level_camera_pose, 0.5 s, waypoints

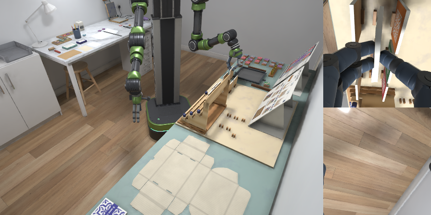R -170 872 1055, 0 98 -19, -7 -19 -98, 126, tips 0 -75 146, 12 74 147, -12 74 147. L 498 762 1427, -10 98 -14, 81 -1 -58, 1, tips 0 10 145, 12 -9 146, -12 -8 147. Base. Camera 914, -2 61 79, 100 3 0
R457718514500598481493481402126t500500500i500500500m500500500 L624691607490598486581499442001t500500500i500500500m500500500 B500500500

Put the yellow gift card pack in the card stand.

L620649600493598482581495441000t500492496i500506498m500508497
